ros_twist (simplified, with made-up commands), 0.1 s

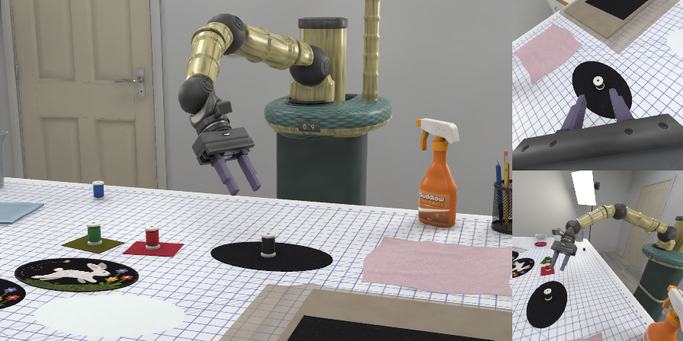R 791 64 123, 37 59 -72, 84 -54 0, 43. Camera 2084 533 470, -92 -32 -22, -32 95 -1

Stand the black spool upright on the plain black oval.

twist: {linear: {x: -0.002, y: -0.003, z: 0.011}, angular: {x: 0.00, y: 0.00, z: 0.00}}
gripper: {position: 0.043}
